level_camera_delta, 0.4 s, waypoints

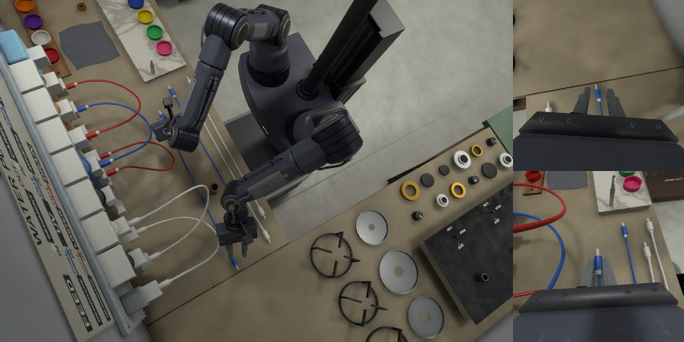R -90 1147 497, -31 76 57, 88 0 48, 13. L 154 1130 72, 14 77 -62, -97 -1 -23, 30. Base. Camera 2087, 18 94 28, 98 -18 0

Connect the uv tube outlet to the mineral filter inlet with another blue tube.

R500500500500500500487 L497553491499494499500 B500500500
